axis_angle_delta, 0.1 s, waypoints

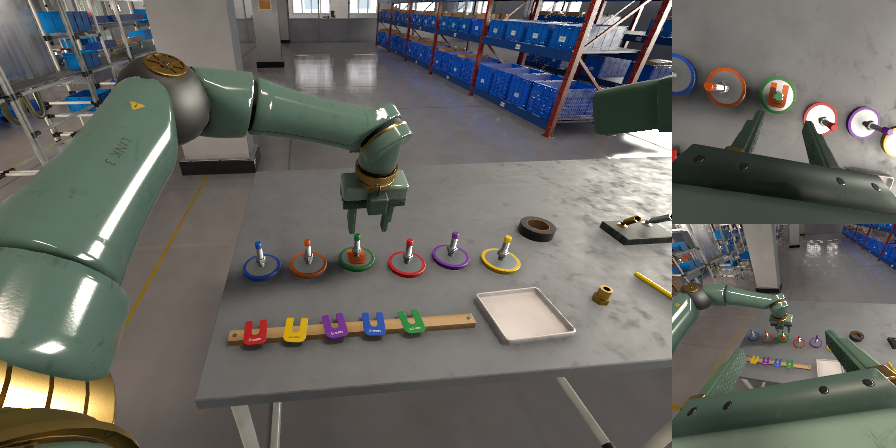R 437 54 450, 44 82 -38, 90 -41 15, 110. L 608 403 117, 17 20 -97, 79 -62 1, 54. Camera 178 63 480, 59 59 -55, 71 -71 0

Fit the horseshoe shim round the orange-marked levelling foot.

right position: 0.0 0.0 0.0
left position: 0.6 2.3 -2.0
